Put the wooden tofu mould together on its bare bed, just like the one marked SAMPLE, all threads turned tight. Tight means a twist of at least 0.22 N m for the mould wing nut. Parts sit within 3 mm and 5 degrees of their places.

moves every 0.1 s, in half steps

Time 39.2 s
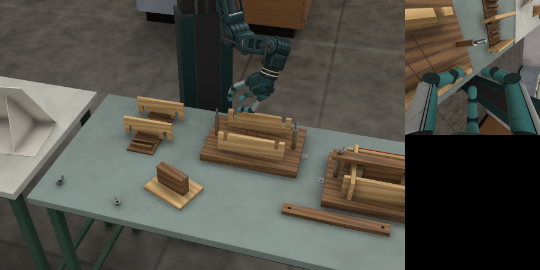C540 R518747595438575523474453585039t500472653i524514653m476514652e519713653

R404486547482520502500
R404490547482518502500
R404492547482518502500
R404494547482518502500
R404498547482518502500
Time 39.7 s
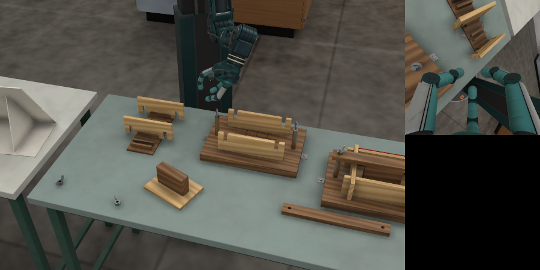C540 R492744607442579520490469595039t500472653i524514653m476514652e508718671

R403502545484518501500
R404506544485520503500
R405510541483520504500
R402514538483520504500
R402520534482520502500
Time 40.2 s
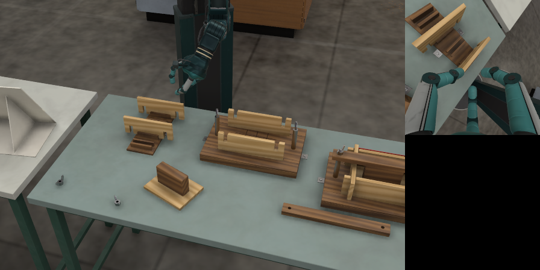C540 R466746619445581518509484598039t500472653i524514653m476514652e507718688

R404526530482522502500
R415530525482522502500
R431532516484518501500
R454530507488514501500
R477524501493510500500
